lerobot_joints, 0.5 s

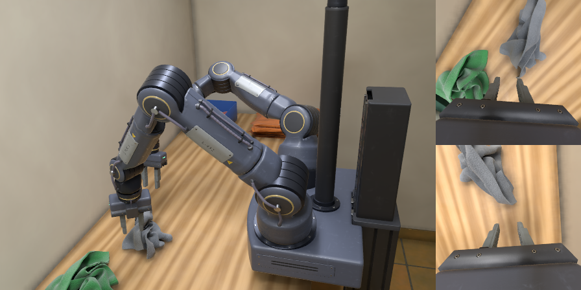R joints 17 65 40 75 -55 62 -48, 575 -105 112, 0 17 -98, 100 -8 -2, 38. L joints -1 42 2 102 -30 31 -30, 503 163 127, 14 -11 -98, -82 -57 -5, 36. Torso joints 575. Base. Camera -46 979 809, 29 -86 -41, -95 -29 -5
{"right_j1.pos": 16.7, "right_j2.pos": 65.1, "right_j3.pos": 40.4, "right_j4.pos": 75.1, "right_j5.pos": -54.8, "right_j6.pos": 61.7, "right_j7.pos": -48.1, "right_grip.pos": 35, "left_j1.pos": -0.8, "left_j2.pos": 42.4, "left_j3.pos": 1.5, "left_j4.pos": 101.9, "left_j5.pos": -29.7, "left_j6.pos": 31.4, "left_j7.pos": -30.0, "left_grip.pos": 33, "t1.pos": 575.5, "forward.pos": 0.0, "left.pos": 0.0, "turn_left.pos": 0.0}

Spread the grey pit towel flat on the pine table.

{"right_j1.pos": 16.7, "right_j2.pos": 65.1, "right_j3.pos": 40.4, "right_j4.pos": 75.1, "right_j5.pos": -54.8, "right_j6.pos": 61.7, "right_j7.pos": -48.1, "right_grip.pos": 35, "left_j1.pos": -20.0, "left_j2.pos": 43.6, "left_j3.pos": -15.5, "left_j4.pos": 107.8, "left_j5.pos": -31.5, "left_j6.pos": 21.3, "left_j7.pos": -0.5, "left_grip.pos": 30, "t1.pos": 575.4, "forward.pos": 0.0, "left.pos": 0.1, "turn_left.pos": 0.0}
